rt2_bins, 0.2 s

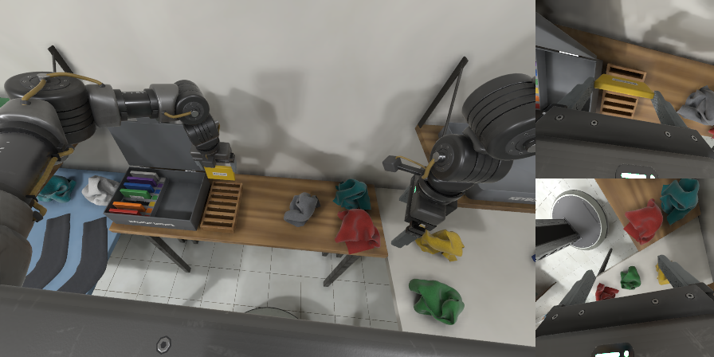R 380 -270 302, 0 0 -100, 94 -34 0, 110. L 590 222 164, 18 0 -98, 0 -100 0, 99. Base. Head 6 54. Camera 123 7 779, 58 6 -81, 10 -99 0

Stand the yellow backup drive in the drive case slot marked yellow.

0 128 128 128 128 128 128 0 114 149 135 128 128 128 51 128 128 128 128 128
